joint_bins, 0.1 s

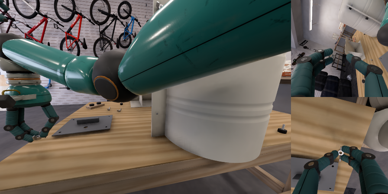R joints 103 -9 -24 49 26 -109 -39, 537 161 671, 0 -1 -100, -5 100 -1, 5, tips 0 -11 146, 12 12 147, -12 10 146. L joints 84 60 2 70 131 -82 -34, 631 232 1028, 16 -99 -1, -34 -5 -94, 30, tips 0 24 146, 12 -23 146, -12 -23 146. Torso joints 260. Base. Head -23 12. Camera 170 -36 838, 90 -37 -20, -38 -92 0

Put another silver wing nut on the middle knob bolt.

126 129 128 135 128 127 128 0 128 128 128 128 128 128 128 128 128 128 128 128 128 128 128 128 61 128 128 128 128 128 128 128 128 128 128 128 128 128 128 128
